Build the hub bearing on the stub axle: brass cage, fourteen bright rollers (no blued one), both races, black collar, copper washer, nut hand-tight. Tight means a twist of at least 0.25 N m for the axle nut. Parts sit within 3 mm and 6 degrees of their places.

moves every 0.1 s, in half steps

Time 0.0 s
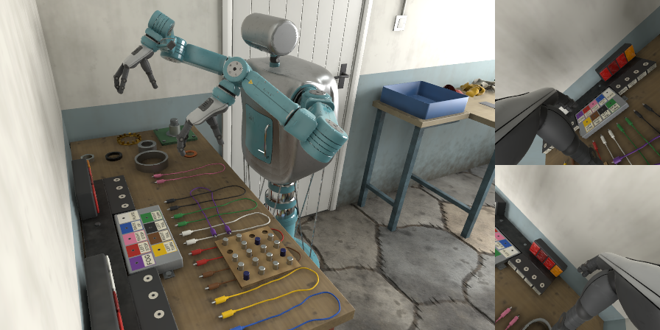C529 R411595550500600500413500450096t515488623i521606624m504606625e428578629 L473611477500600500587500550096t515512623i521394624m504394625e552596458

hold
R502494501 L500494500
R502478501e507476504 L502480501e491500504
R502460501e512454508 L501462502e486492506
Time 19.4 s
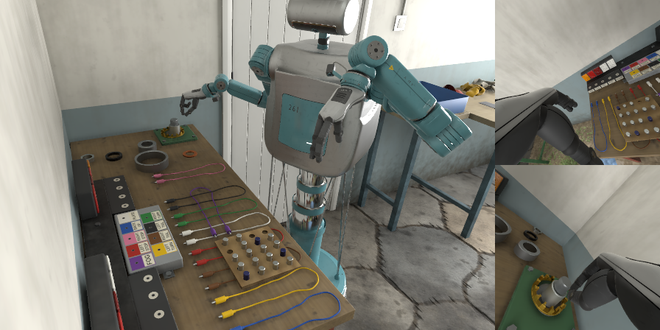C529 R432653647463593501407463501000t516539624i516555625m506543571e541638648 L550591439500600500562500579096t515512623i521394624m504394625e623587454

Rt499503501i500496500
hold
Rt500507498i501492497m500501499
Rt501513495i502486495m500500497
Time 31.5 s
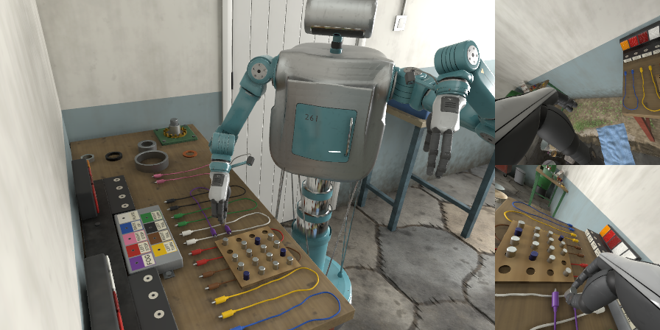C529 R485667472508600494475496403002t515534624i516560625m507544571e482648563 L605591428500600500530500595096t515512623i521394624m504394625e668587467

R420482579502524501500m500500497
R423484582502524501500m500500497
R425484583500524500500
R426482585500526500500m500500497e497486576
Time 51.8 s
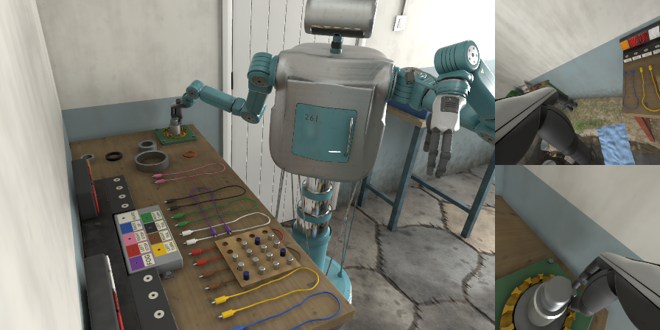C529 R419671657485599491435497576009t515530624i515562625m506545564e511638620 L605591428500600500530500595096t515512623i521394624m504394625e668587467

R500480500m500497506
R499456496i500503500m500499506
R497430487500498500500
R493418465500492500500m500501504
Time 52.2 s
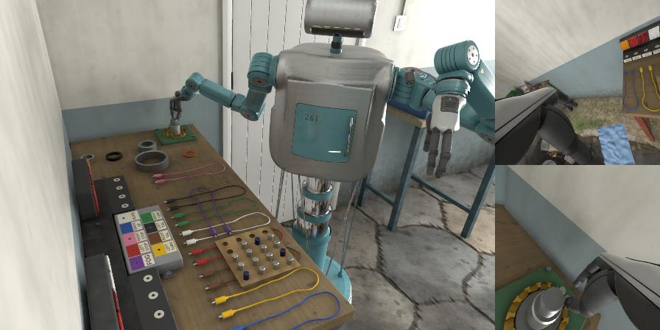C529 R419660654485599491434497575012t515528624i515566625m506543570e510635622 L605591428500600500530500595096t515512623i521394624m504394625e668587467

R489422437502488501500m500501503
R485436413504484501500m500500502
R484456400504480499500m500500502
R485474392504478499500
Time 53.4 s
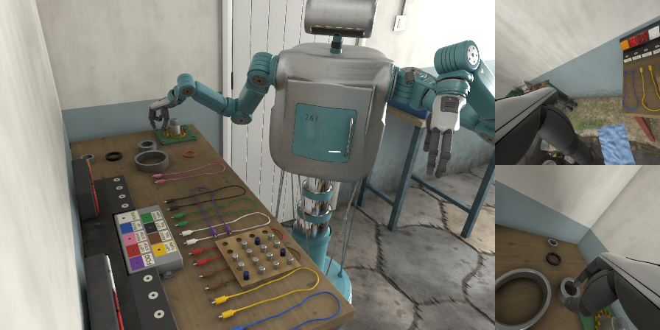C529 R415648588488599496407490536012t515528624i515566625m506543574e498638616 L605591428500600500530500595096t515512623i521394624m504394625e668587467

R513508387504474501500e471508477
R518510391504474499500e472510475
R520512391504474499500e468506472
R524512391504474499500e466504472
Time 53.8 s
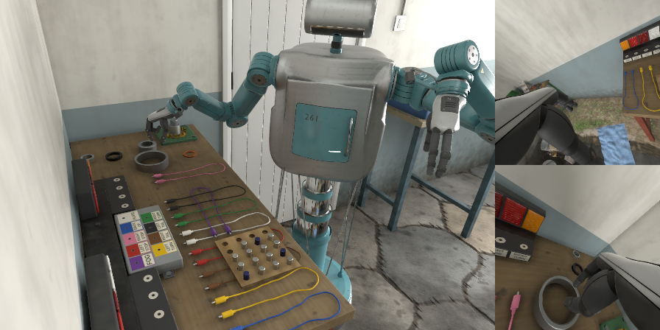C529 R419650564488599498402489517012t515528624i515566625m506543574e492640611 L605591428500600500530500595096t515512623i521394624m504394625e668587467

R530514392504474499500e465506469
R534514393504474499500e464506465
R536514394504476499500e465506461
R540514395504474501500
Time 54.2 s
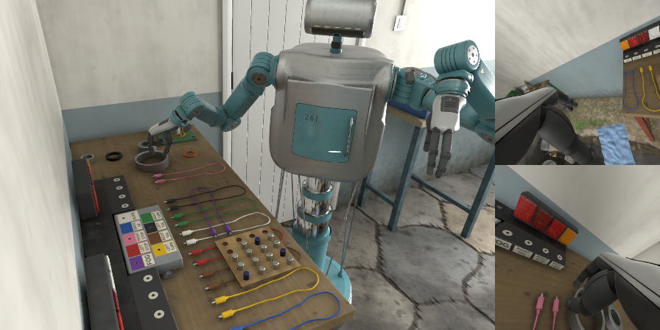C529 R425653544489599500401489501012t515528624i515566625m506543574e484641603 L605591427500600500530500595096t515512623i521394624m504394625e668587467

R543514398504474499500
R549514399504474499500
R553516401504474499500
R556516404504474499500
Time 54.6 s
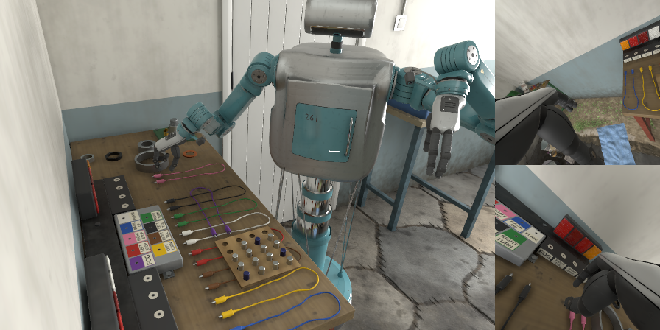C529 R436657520488599502403489479012t515528624i515566625m506543574e478642592 L605591427500600500530500595096t515512623i521394624m504394625e668587467

R558514404504474499500
R561516407504474499500e486508432
R565516408504474499500e494508432
R568514411504476499500e505510429
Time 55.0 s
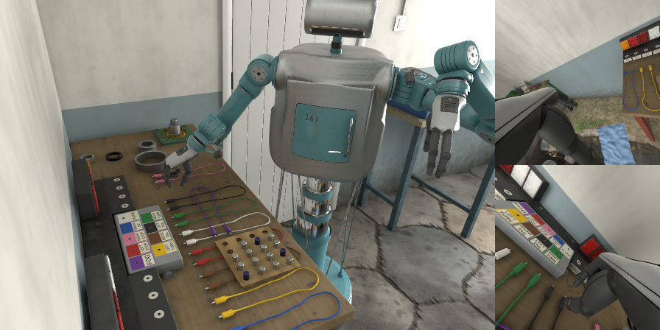C529 R449660500488599504408490461012t515528624i515566625m506543574e475644577 L605591427500600500530500595096t515512623i521394624m504394625e668587467

R574514415504476499500e514512427
R575516417504476499500
R577516418504476499500
R578514420504476499500
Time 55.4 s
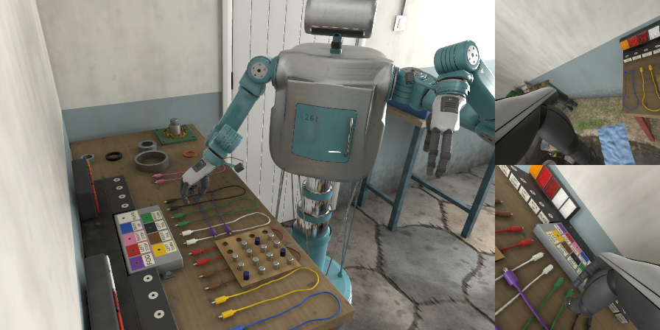C529 R465663482487599506417492446012t515528624i515566625m506543574e479646561 L605591427500600500530500595096t515512623i521394624m504394625e668587467

R582512423504476499500
R583512426504476499500
R584514428504476499500
R586514431504476499500
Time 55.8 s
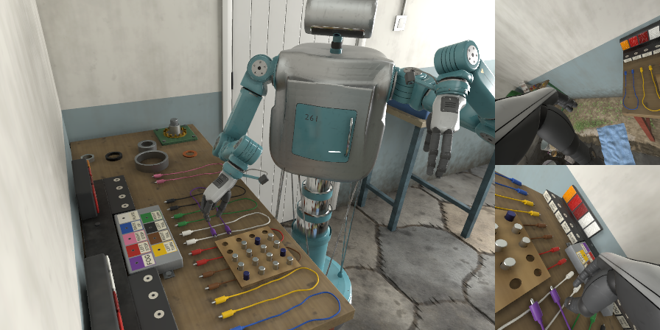C529 R483666467485599508427495432012t515528624i515566625m506543574e487647546 L605591427500600500530500596096t515512623i521394624m504394625e668587467

R590514432504478499500e540492440
R584514438504480501500
R573512448502482501500
R554510463501486498500
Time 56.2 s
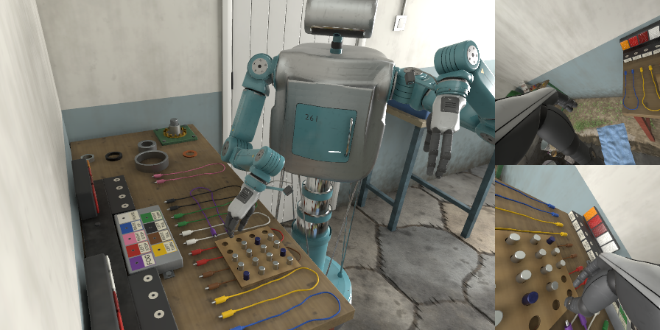C529 R500668454484598508438496422012t515528624i515566625m506543574e496645535 L605591427500600500530500595096t515512623i521394624m504394625e668587467

R533510478501492498500
R515508490
hold
R500500500
hold
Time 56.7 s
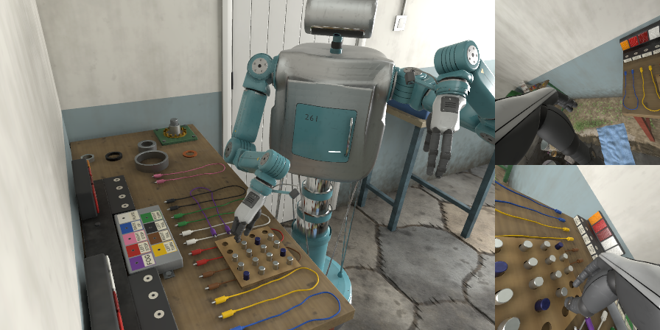C529 R503670452484598508439497420012t515528624i515566625m506543574e498645532 L605591428500600500530500595096t515512623i521394624m504394625e668587467

hold
hold
R503510497
R505520495
R507526496
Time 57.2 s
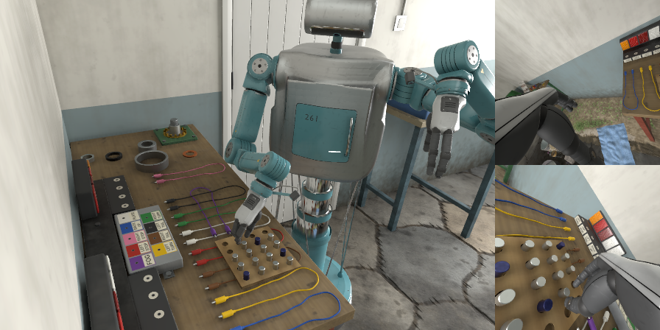C529 R503672452484598508439497420012t515528624i515566625m506543574e499645533 L605591428500600500530500595096t515512623i521394624m504394625e668587467

R505524497
R502516499
hold
hold
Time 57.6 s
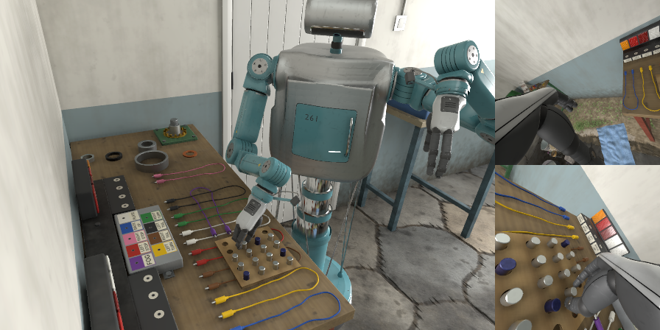C529 R504675451484598508439497421012t515528624i515566625m506543574e500646533 L605591428500600500530500595096t515512623i521394624m504394625e668587467

Rt501502500i500498500
Rt500504500i500496500
Ri500496500
Rt500504500i500496500
Ri500496499
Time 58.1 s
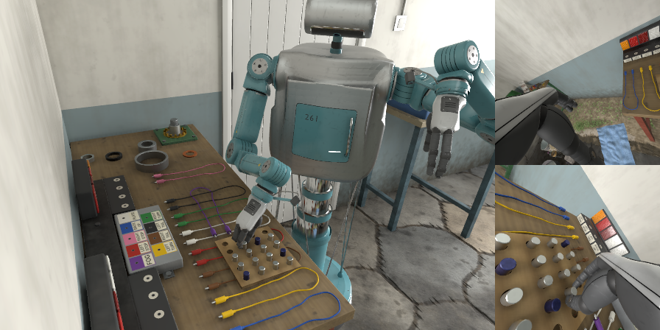C529 R504675451484598508439497421005t515532624i515562625m506543574e500646533 L605591428500600500530500595096t515512623i521394624m504394625e668587467

Rt500501500i500498500
Rt500502499i500497499
Rt501507498i501493498m500500498
Rt501512496i502488496m500500497
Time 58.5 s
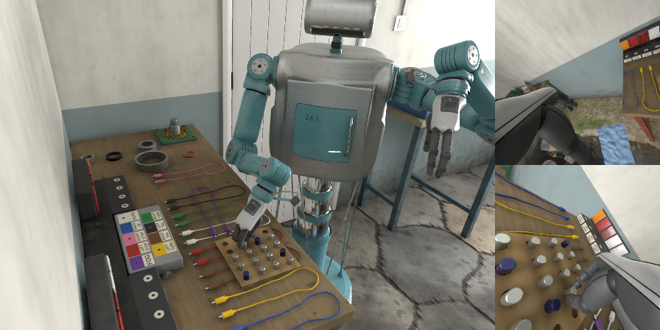C529 R504675451484598508439497421003t515533624i516560625m507543573e500646533 L605591428500600500530500595096t515512623i521394624m504394625e668587467

Rm500500497
R500498500m500500497
R500488500m500500497
R497478503m500500497
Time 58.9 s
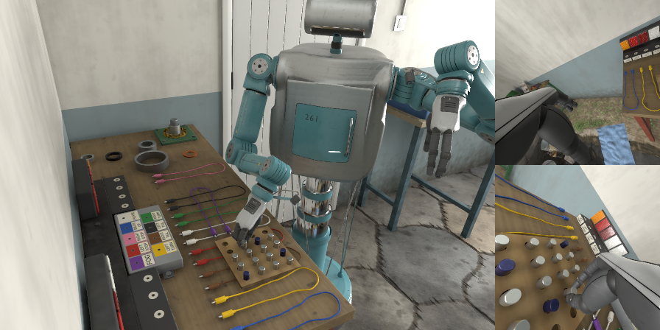C529 R504673451484598508440497420002t515534623i516560625m507544569e500646533 L605591427500600500530500595096t515512623i521394624m504394625e668587467

R480476519m500500497
R462478539
R443482563500502500500m500500497
R431484576500504500500e440508566
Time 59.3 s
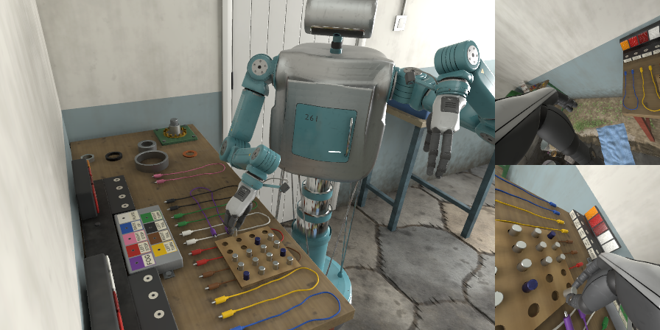C529 R495669461485599508439497421003t515534623i516560625m507544566e494647539 L605591427500600500530500595096t515512623i521394624m504394625e668587467

R425488583502504501500m500500497
R424488585502506501500
R428490588502510501500
R430490588500512500500m500501499
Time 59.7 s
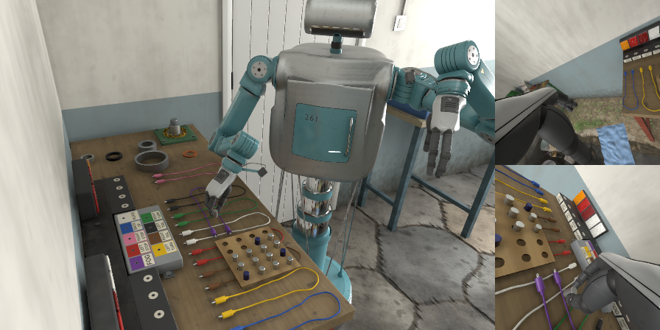C529 R479667480485598509435497424003t515534623i516560625m507544564e482647556 L605591427500600500530500595096t515512623i521394624m504394625e668587467

R430490588500512500500
R431488591502514501500
R433488591502516501500e465474590
R435490592502518501500e470468591
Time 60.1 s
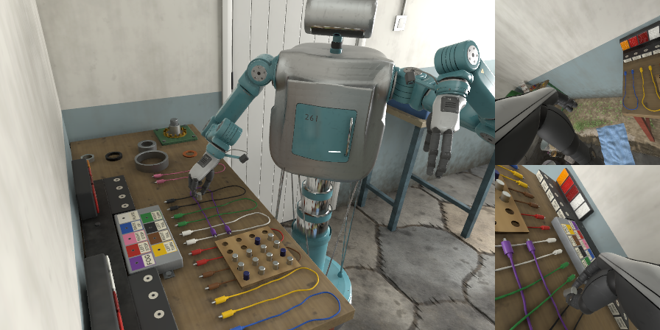C529 R465664499486599510427497432003t515534623i516560625m507545563e474644576 L605591427500600500530500595096t515512623i521394624m504394625e668587467

R436490594502520501500e480468592
R440490595502522501500
R442490596499522502500
R442488596499524502500
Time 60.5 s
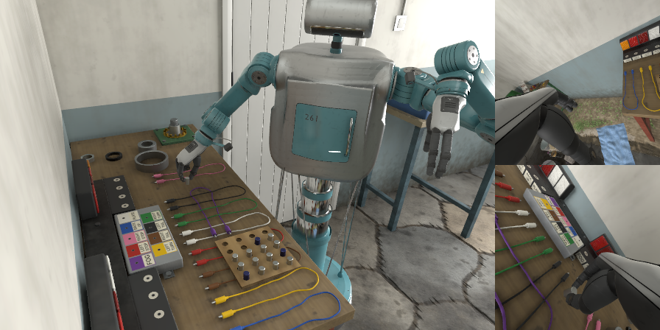C529 R452662520488599512417497444003t515534623i516560625m507545563e473637596 L605591427500600500530500595096t515512623i521394624m504394625e668587467

R441488598502528501500
R443490598502530501500
R447490601502530501500
R449490602502532501500
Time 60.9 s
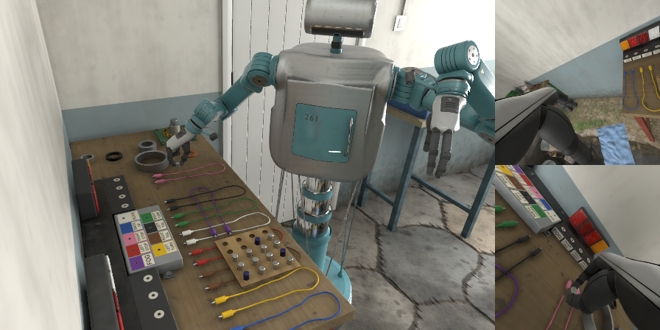C529 R441660541491599515407497463003t515534623i516560625m507545563e480632612 L605591427500600500530500595096t515512623i521394624m504394625e668587467

R451490602502536501500
R452490603501536502500e543488541
R454490604501538502500e540488536
R457492602500540500500e534490528
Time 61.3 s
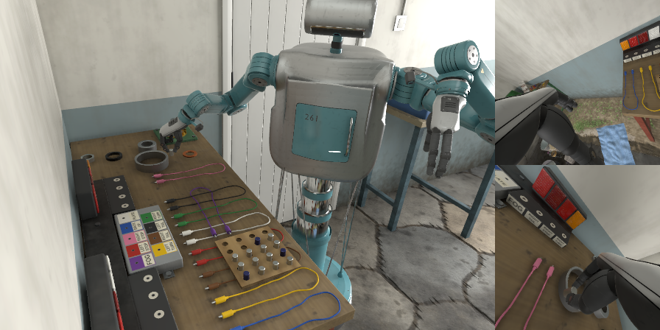C529 R431658563495598517401497489003t515534623i516560625m507545563e490630621 L605591428500600500530500595096t515512623i521394624m504394625e668587467

R459492601500540500500
R462492597502538501500
R467492595502538501500
R470494593502540501500
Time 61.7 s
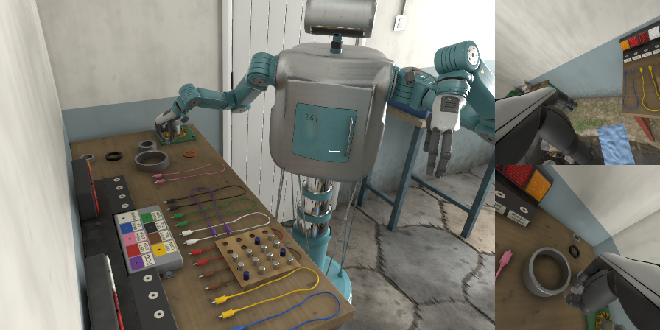C529 R424656584501598517402498518003t515534623i516560625m507545563e495629624 L605591427500600500530500595096t515512623i521394624m504394625e668587467

R471494589502540501500
R472494586502540501500e500496506
R474496586502540501500e496494505
R476496585501538502500e495494503
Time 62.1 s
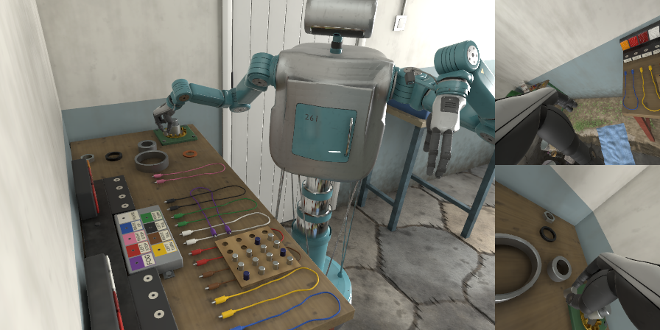C529 R418655603506598517411497546003t515534623i516560625m507545563e495628625 L605591427500600500530500595096t515512623i521394624m504394625e668587467

R477496581499538502500e492496500
R479496581500540500500e487494501
R482498580502540501500
R482500578502538501500
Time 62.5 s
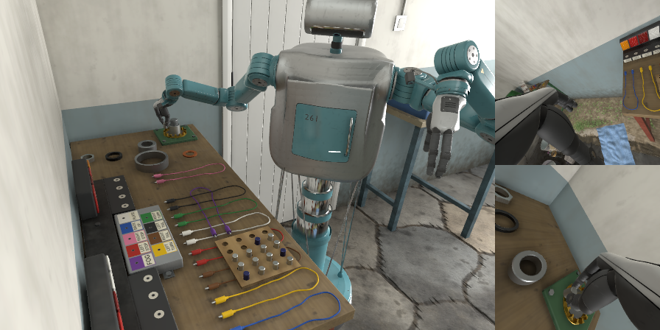C529 R415655620510598514428497569003t515534623i516560625m507545563e493627624 L605591428500600500530500595096t515512623i521394624m504394625e668587467

R483500576502538501500
R485502575500538500500
R487506575500540500500
R488510573502540501500
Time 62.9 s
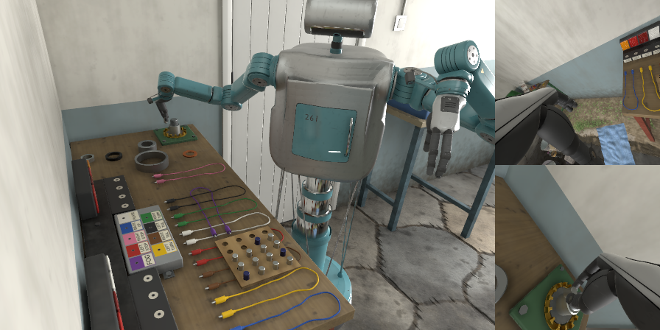C529 R412656637514598510451498587003t515534623i516560625m507545563e488626623 L605591428500600500530500595096t515512623i521394624m504394625e668587467

R488516571502538501500
R489524570502536501500
R490536559502532501500
R492544543502524501500
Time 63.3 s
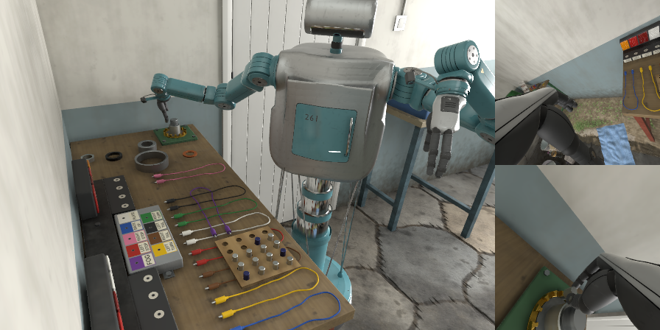C529 R410662650517598507475498597003t515534623i516560625m507545563e482624621 L605591428500600500530500595096t515512623i521394624m504394625e668587467

R497540524502512501500
R500526508e500500500
R499512502
hold
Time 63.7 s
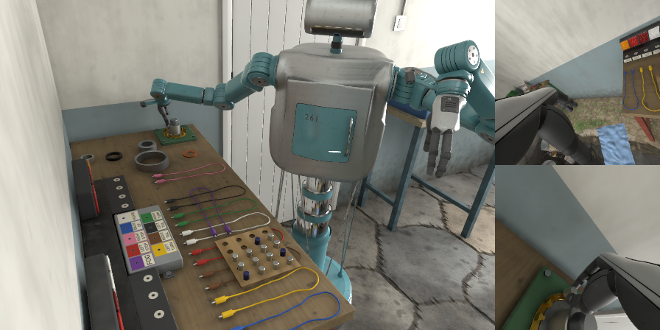C529 R409666652517598507478497597003t515534623i516560625m507545563e480624620 L605591428500600500530500595096t515512623i521394624m504394625e668587467

hold
R501500498
R502500499500502500500
R500500500
hold
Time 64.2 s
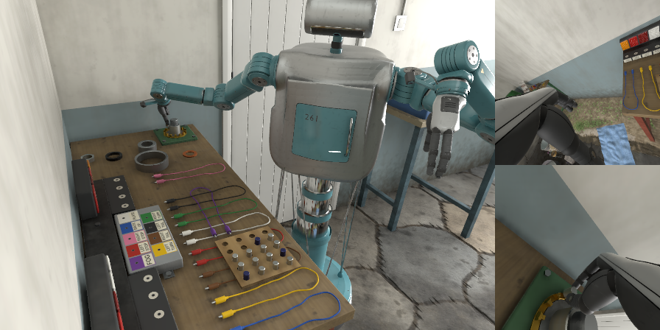C529 R410667652517598507478497598003t515534623i516560625m507545563e480624620 L605591428500600500530500595096t515512623i521394624m504394625e668587467

hold
R502510501
R504518501
R504518501
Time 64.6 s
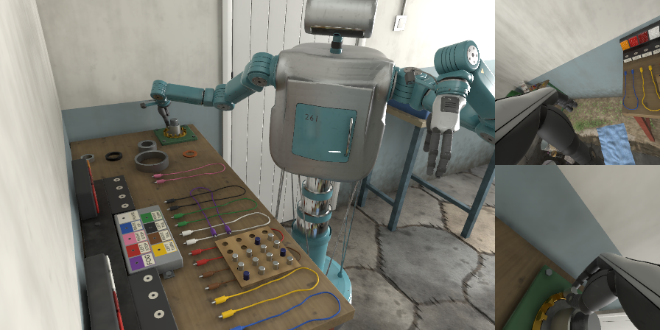C529 R410668652517598507478497598003t515534623i516560625m507545563e481625620 L605591428500600500530500595096t515512623i521394624m504394625e668587467

R500510500
R502504499
R505504497
hold
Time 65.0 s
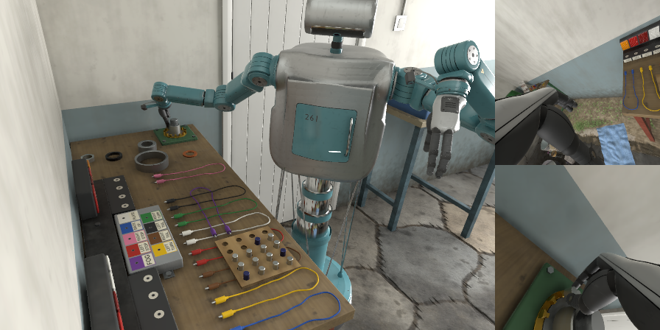C529 R410670652517598507479497598003t515534623i516560625m507545563e481626619 L605591427500600500530500595096t515512623i521394624m504394625e668587467

R501504498
R498504499
R498506501
hold
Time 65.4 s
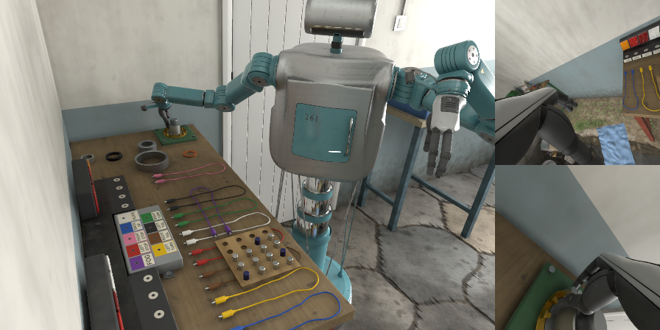C529 R410671652517598507478497598003t515534623i516560625m507545563e481626619 L605591428500600500530500595096t515512623i521394624m504394625e668587467

hold
hold
Rt501505499i501494499
Rt500499500i500499500
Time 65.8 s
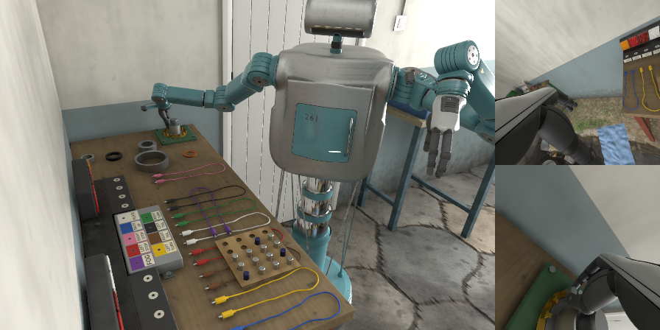C529 R410671652517598507478497598003t515534623i516560625m507545563e481626619 L605591428500600500530500595096t515512623i521394624m504394625e668587467

Ri500501500
Rt500499500i500502500
Rt500499500
hold
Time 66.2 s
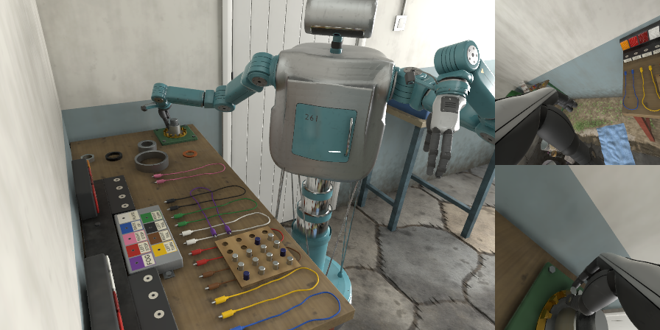C529 R410671652517598507478497598006t515532624i516562625m507545563e481626619 L605591428500600500530500595096t515512623i521394624m504394625e668587467

hold
hold
R500492500t500498500i500503500m500500502
R500480500t500497500m500497504
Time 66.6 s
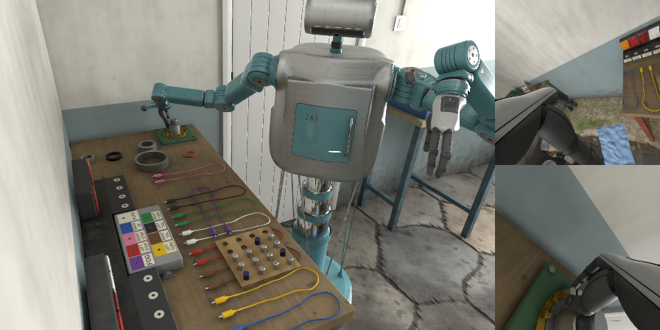C529 R410670652517598507478497598007t515531624i516563625m507545563e481626619 L605591428500600500530500595096t515512623i521394624m504394625e668587467

R500460492499494502500i499503500m500499507
R502438480498488501500t500498501m500500504
R504432462496480499500m500500503
R507444446496470499500t500499500i500501500m499500502
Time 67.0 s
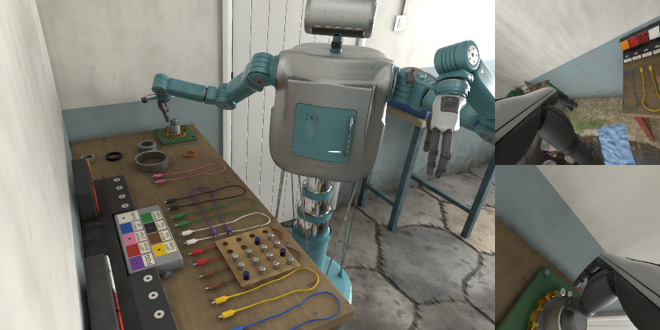C529 R410659648515599507470498595011t515528624i515566625m507543569e483624622 L605591428500600500530500595096t515512623i521394624m504394625e668587467

R508464434496464501500
R507476429494462500500m500500502
R510484428494462500500m500500502e523506508
R510490428494462500500m500500502
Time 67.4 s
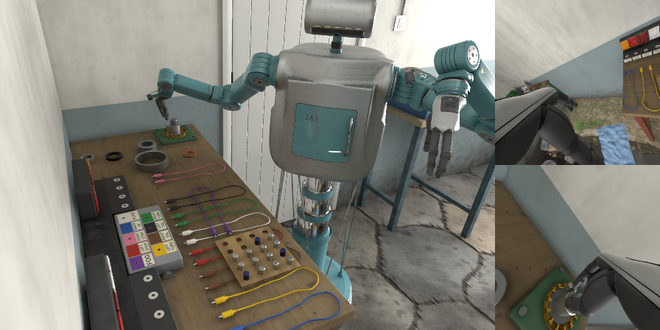C529 R412653633513599508445501584012t515528624i515567625m506543571e488626624 L605591427500600500530500595096t515512623i521394624m504394625e668587467

R510494428494462500500m500500502
R510496426494462500500
R513498423494462500500m500501502
R513500423494462500500
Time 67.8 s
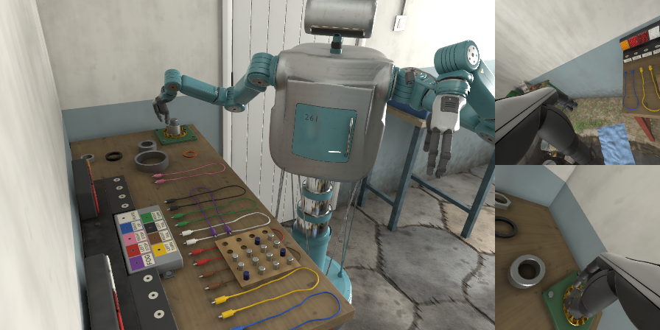C529 R414652617510599507424503565012t515528624i515567625m506543573e492628623 L605591428500600500530500595096t515512623i521394624m504394625e668587467

R514502421494462500500
R516502421494462500500e509504498
R518504420494462500500e507504498
R519504418494462500500e503504497
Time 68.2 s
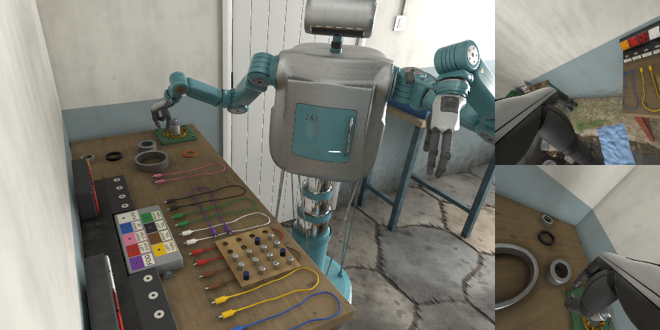C529 R417652600508600506409505541012t515528624i515567625m506544574e494630623 L605591428500600500530500595096t515512623i521394624m504394625e668587467

R520504414492462500500
R520504412492462500500
R522506413494462500500
R523508409494462500500
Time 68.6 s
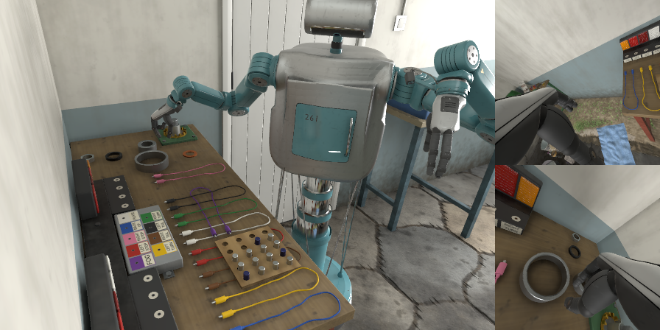C529 R422653581506600503401506513012t515528624i515567625m506544574e494631621 L605591428500600500530500595096t515512623i521394624m504394625e668587467

R526508406494462500500
R529508404494462500500
R534508401494462500500e479504486
R535508398494462500500e474502482
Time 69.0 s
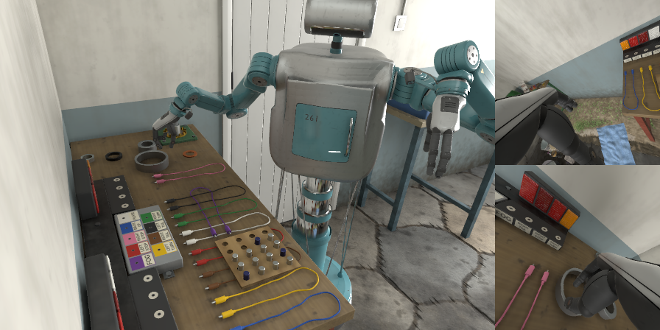C529 R427655563505600501401505489012t515528624i515567625m506544574e490633618 L605591427500600500530500595096t515512623i521394624m504394625e668587467

R537508396494464500500
R539510397494464500500
R541510397494466500500
R543510398494468500500
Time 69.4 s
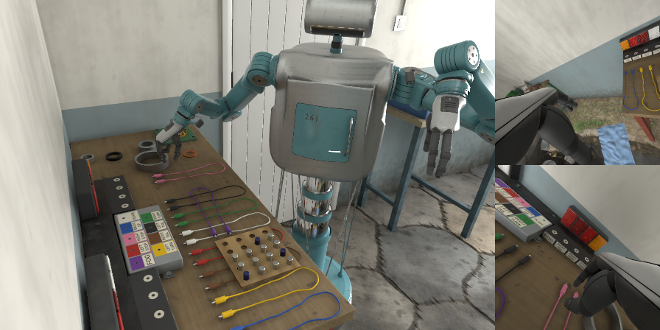C529 R436657538504600499409503460012t515528624i515567625m506544574e484634612 L605591428500600500530500595096t515512623i521394624m504394625e668587467

R545510398496470501500
R545510400496470501500
R546510401494472500500
R549512399494474498500
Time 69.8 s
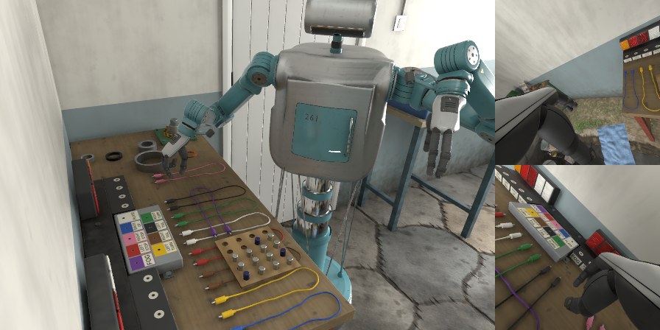C529 R446659517504600497419501441012t515528624i515567625m506544574e476637600 L605591428500600500530500595096t515512623i521394624m504394625e668587467

R553512401496476499500
R552510402496478501500
R554510403496480501500
R556510404496482499500
